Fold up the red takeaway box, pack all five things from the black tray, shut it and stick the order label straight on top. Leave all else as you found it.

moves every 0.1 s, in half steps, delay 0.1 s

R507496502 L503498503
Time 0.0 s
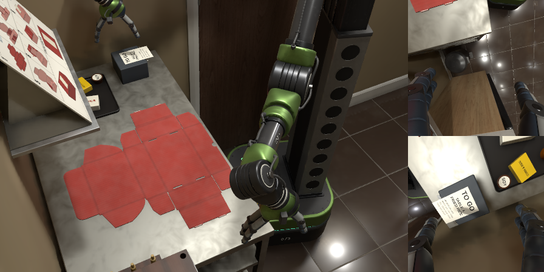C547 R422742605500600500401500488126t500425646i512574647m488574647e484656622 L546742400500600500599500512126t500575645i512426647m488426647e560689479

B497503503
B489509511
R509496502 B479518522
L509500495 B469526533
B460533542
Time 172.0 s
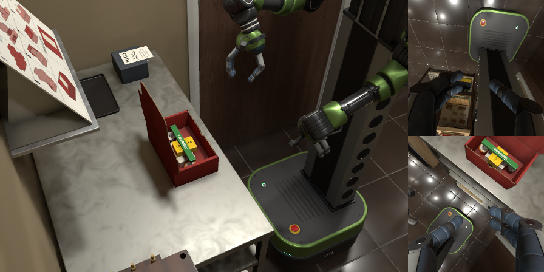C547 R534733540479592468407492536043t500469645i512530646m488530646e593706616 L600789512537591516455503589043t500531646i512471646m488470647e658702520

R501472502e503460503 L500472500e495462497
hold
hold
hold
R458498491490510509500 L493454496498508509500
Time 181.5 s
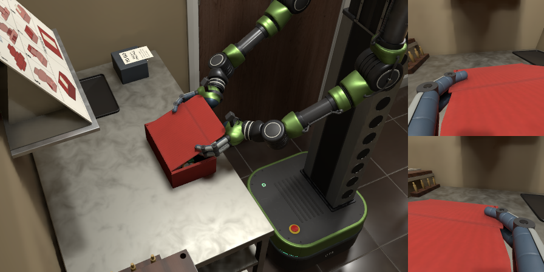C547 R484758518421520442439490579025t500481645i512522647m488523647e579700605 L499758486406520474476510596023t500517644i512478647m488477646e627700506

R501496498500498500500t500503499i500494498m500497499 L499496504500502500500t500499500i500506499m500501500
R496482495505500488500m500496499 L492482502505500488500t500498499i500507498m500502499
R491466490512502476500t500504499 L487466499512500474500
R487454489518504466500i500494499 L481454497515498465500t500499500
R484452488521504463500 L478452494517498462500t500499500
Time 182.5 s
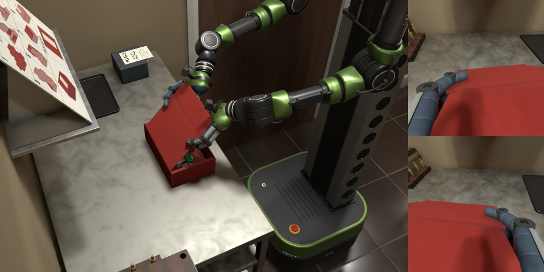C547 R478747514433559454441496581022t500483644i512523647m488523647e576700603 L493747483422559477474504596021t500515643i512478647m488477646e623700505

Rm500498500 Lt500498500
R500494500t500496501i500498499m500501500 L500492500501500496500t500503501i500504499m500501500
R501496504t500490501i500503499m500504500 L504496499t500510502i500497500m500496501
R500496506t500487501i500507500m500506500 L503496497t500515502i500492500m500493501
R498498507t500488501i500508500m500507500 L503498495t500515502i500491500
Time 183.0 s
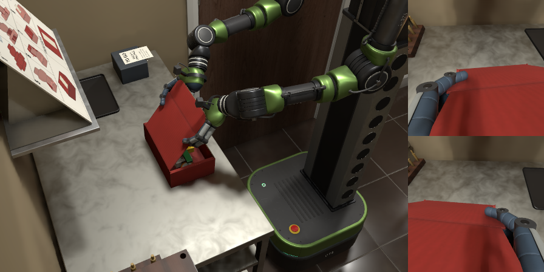C547 R476745514438566458442497582029t500477645i512523646m488524646e572700600 L491745482429566478473503596026t500520644i512478646m488477646e618700503

R496498507i500508500m500507500 L502498493t500511501i500491500m500492501
R496500509t500498500i500507500m500505500 L506500490t500504500i500493500m500494501
R494498516m500504501 L510498485
R493498527i500504500 L516498477t500499500i500496500
R488498532i500502500m500500501 L519498470m500501500
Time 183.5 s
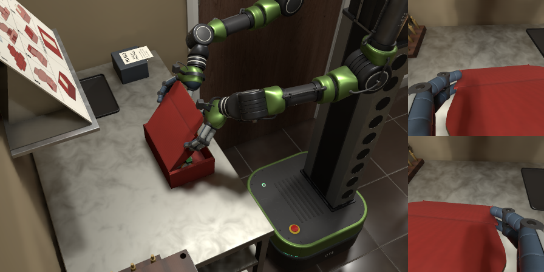C547 R475745516438566459442497582047t500469646i512532646m488533647e572700600 L492745480429566478473503596047t500532645i512468646m488467647e618700503

R487500535i500498500m500498500 L518500468i500502500m500502499
R487500535m500497499 L516500467
R486500533 L514500469i500503500m500502500
R492498523 L511498478
R497498511i500499500 L508498490
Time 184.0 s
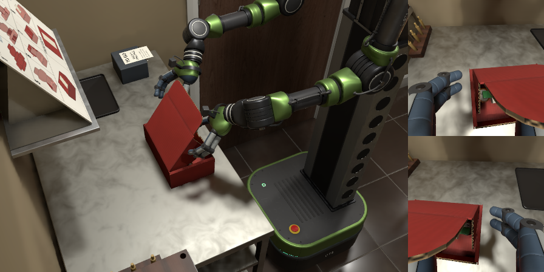C547 R471745523438566459442497582045t500469646i512531646m488530646e572700601 L495745473428566478473503596045t500531646i512469646m488469647e619700502

hold
hold
hold
hold
hold
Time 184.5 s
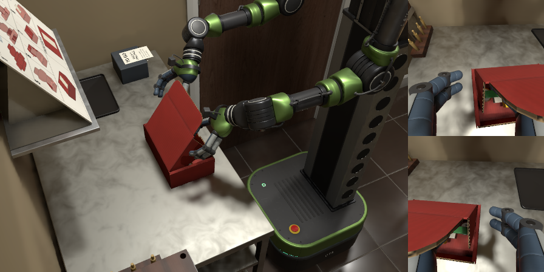C547 R471745524438566459442497582044t500469646i512530646m488530646e572700601 L495745472428566478473503596045t500531646i512470646m488470647e619700502

R526490503 L520488521
R550480507502502499500t500504500i500496500m500496500 L542474538499500498500
R567462519502500501500t500504499i500498500m500498500 L563458534
R565450534505496505500t500510498i500493499m500493499 L575450508
R539450558518486514500t500502500i500499500m500499500 L574460461
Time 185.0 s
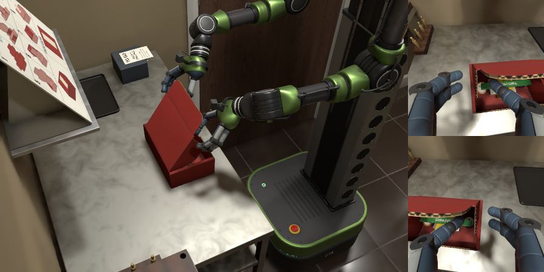C547 R479741525437567460443496582039t500472645i512528646m488528646e578700604 L502740477429567477473504596045t500531646i512470646m488470647e626700505

R510462576531474523500t500507499i500494499m500494499 L563478420t500504500i500496500m500496500
R493472579541466528500t500497501i500501501m500500501 L528494397503500495500t500512500i500488500m500487500
R494478570546464531500m500501501 L489504393503498489500t500517500i500483500m500483500
R513476546548464532500 L444510408505496480500
R530476527548464532500i500501500 L411514427506496476500
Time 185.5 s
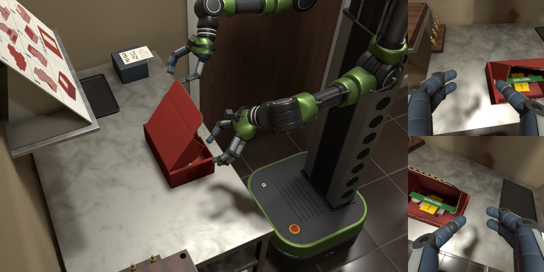C547 R482733540433564462431466564034t500474645i512526647m488525647e585700608 L510737460431570478473503596070t500544646i512457647m488457647e626700505

R544474511548464532500 L389518452507496471500
R549474505546464533500 L382522472509496471500
R550474501546462533500 L385528503508494469500m500499500
R548474493546462533500 L391534532508494469500
R542472470546464531500 L401540562507496471500
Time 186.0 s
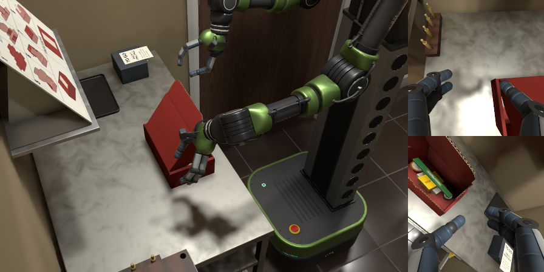C547 R491728542428560465432432525036t500473645i512526647m488526647e590700611 L486743452449584481470504595079t500549646i512452646m488453647e598694489

R534472443543466530500 L410542581507496473500
R520472416536470525500 L417544591506496476500
R512474399531474523500 L425544595505496480500
R503476391526480518500 L446544604505498486500
R502478394523482516500 L471540605504500491500
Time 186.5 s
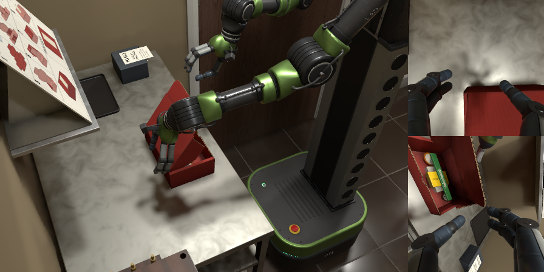C547 R496722527424555465446417488036t500473645i512526647m488526647e584700610 L467753469467593484468505595079t500549646i512452646m488452647e573680487

R503484427515488510500 L491528579
R505490464
hold
hold
hold
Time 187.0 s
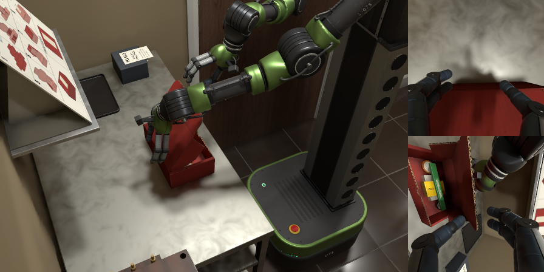C547 R496720515423553464452415477036t500473645i512526647m488526647e577700600 L464758482469594485468505595079t500549646i512452646m488452647e567676492

L502498501
hold
R493506496t500501500i500498500m500498500
R478522489t500506499i500495499m500495499
R467536484t500502500i500498500m500498500
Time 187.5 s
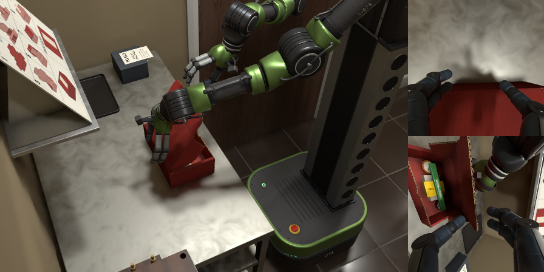C547 R495720515423553464452415477034t500474645i512525647m488525647e576700600 L464758482469594485468505595079t500549646i512452646m488452647e567676492

R464546483t500507499i500494499m500494499
R483552492t500504500i500496500m500496500
R514554506i500496500m500496500
R541556520t500502500i500498500m500498500
R555556526t500508497i500493498m500493498
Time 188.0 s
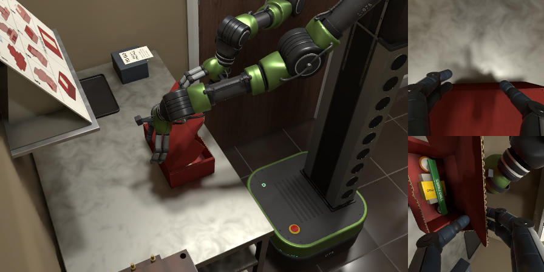C547 R491731513423553464452415477022t500480645i512520646m488519646e575700598 L464758482469594485468505595079t500549646i512452646m488452647e567676492

R555558526t500513495i500490497m500490497
R552562525500498500500t500509497i500493498m500492498
R546566523t500494503i500503502m500503502 L507502502
R541570520i500507503m500507503 L519508507
R536572517i500507502m500507502 L526516512500498500500
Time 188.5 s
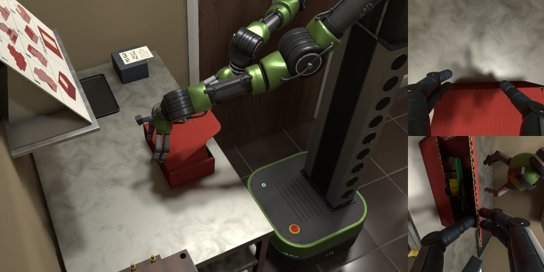C547 R502745518423553464452415477011t500487643i512515646m488515646e581700607 L465758482469594485468505595079t500549646i512452646m488452647e567676492

R531576516i500504501m500505501 L522522511
R528576513 L514524505
R522578511t500499500m500501500 L506524500
R517574508i500499500m500499500 L502518499
R509566504m500498499
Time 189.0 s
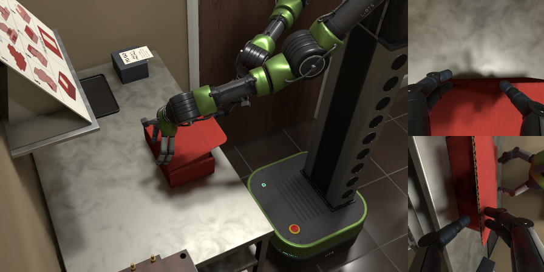C547 R508761521423553464452415477023t500481645i512522648m488522648e583700611 L468762483469594485468504595079t500549645i512452646m488452647e570679493

R502554501i500497499m500497499
R495546497m500497499
R491540496i500496499m500497499
R488540495i500496499m500496499
R488534495i500495499
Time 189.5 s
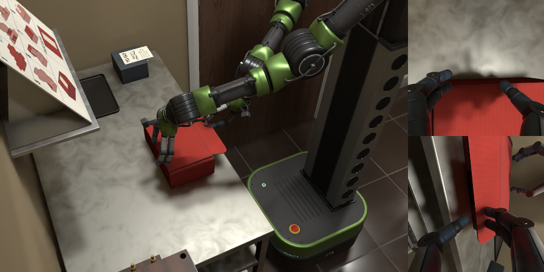C547 R508772521423553464453415477023t500481645i512521647m488521647e582700609 L468762483469594485468504595079t500549645i512452646m488452647e569678493

Ri500494499m500495499
Rm500494499 Lt500501500
Ri500492498
Rm500494499 Lt500501501
Ri500492498
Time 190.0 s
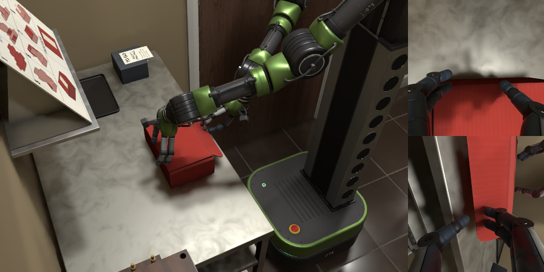C547 R507775520423552463453415477022t500481645i512520647m488520647e581700607 L468762483469594485468504595079t500549645i512452646m488452646e569678493

R493502498500500500500i500493499m500494499
R486496495497500505500m500494499
R481492493495500512500m500494499
R479492491491500519500i500497499
R476492490488500526500i500501500m500499500 Lt500501500
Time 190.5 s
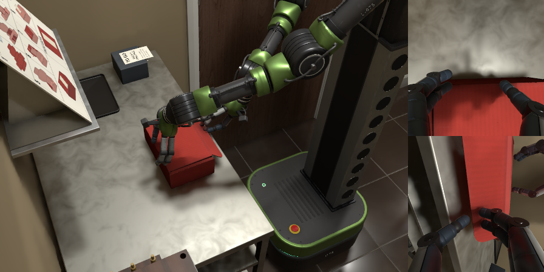C547 R505775520421548462457412479015t500481645i512512645m488513645e581700607 L468762483469594486468504595080t500549646i512452646m488452647e569678492

R478488489486500531500i500504501m500502501 L504514501498500499500t500501500
R480478489485500529500i500505502m500504501
R482468488487500527500i500505502m500505501
R480460487489500520500t500503500i500506503m500505502
R481460491494500514500m500504502
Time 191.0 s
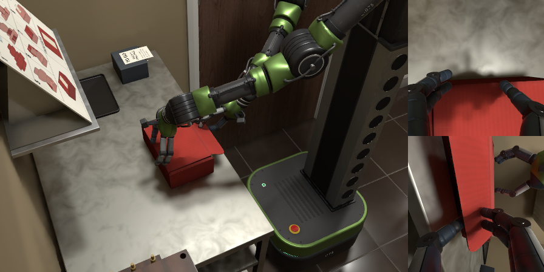C547 R501770518413528459475404488019t500480645i512516646m488516646e581700607 L467762483468594485468504595080t500549646i512452646m488451647e569678492

R481458491496500509500i500503501m500502501
R481458493499500502500i500500499 Lm500501500
R481462493506502490500m500500499
R481464493512502474500
R485470492519500462500
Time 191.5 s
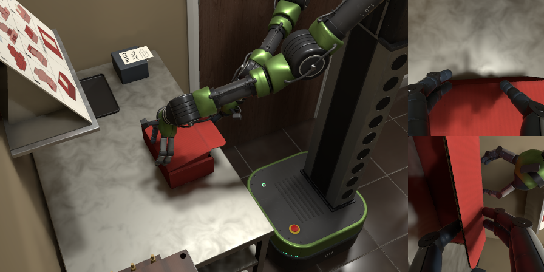C547 R497762516413526459476403488020t500481646i512518647m488518647e582700607 L467762483468594486468503595080t500549645i512452646m488452647e569678492

R488476493520500453500
R492482494524500450500
R493486496524500450500
R495490497519500457500
R498494499512500474500
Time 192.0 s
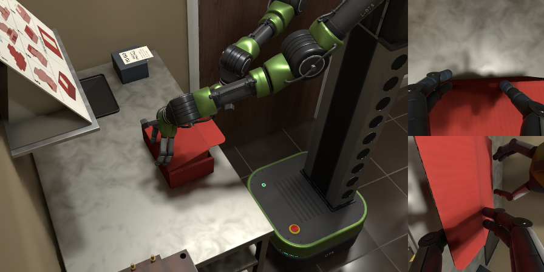C547 R495758515428560466446420474020t500481646i512518646m488518646e577700600 L467762483468594486468503595080t500549645i512452646m488452647e569678492

hold
hold
hold
R512508507499498504500 L509514504
R525516514496498507500t500499499 L510516506
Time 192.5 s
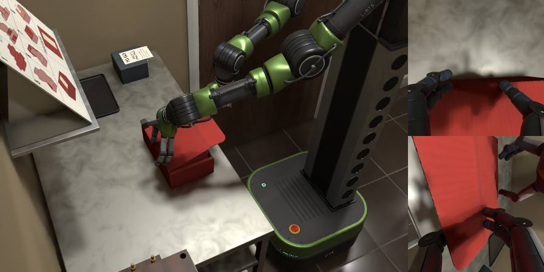C547 R495758515433567468440425472020t500481646i512518646m488518646e573699596 L467762483468594486468503595080t500549645i512452646m488452647e569678492

R535522522495498512500 L512518505495498497500
R538522525493498512500i500499500
R537522523493498512500 L514518506
R537526521495498512500t500500501 L514520506496498495500t500500501
R536528517495498512500
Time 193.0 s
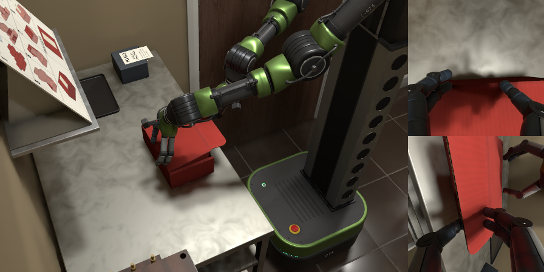C547 R502762519428560464446420474021t500480645i512518647m488519646e579700604 L467762483467593486467503594080t500549645i512452646m488452647e570679493

R531530516496498509500 L514522506496496495500
R522532511496500507500
R508534506497500505500
R498534501
R493534498
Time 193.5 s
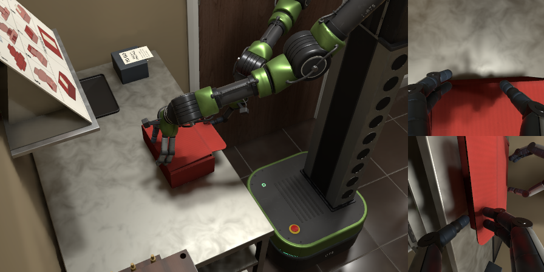C547 R507769521425554462452416476021t500480646i512518647m488519646e583700609 L468762483467593485466503594080t500549646i512452646m488451647e570679493

R493534496498500501500
R493534496 Lt500501501
R495526497
Lm500502500
R500508500502500499500i500495499m500498500
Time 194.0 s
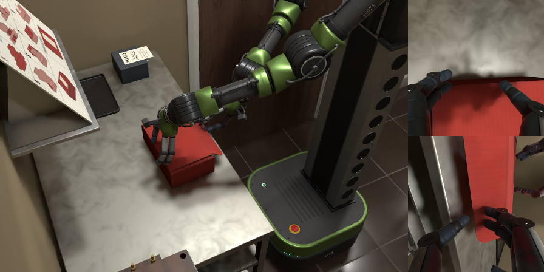C547 R505775521424553462453415477024t500480646i512522647m488520647e581700607 L468762483467593486466503594080t500549646i512452646m488451647e570679493

Ri500493499m500497500
Ri500492499m500496500
R498504499i500491499m500495500 Lt500501500
R491498498504498493500i500491498m500495499
R486490495507498488500i500490498m500495499
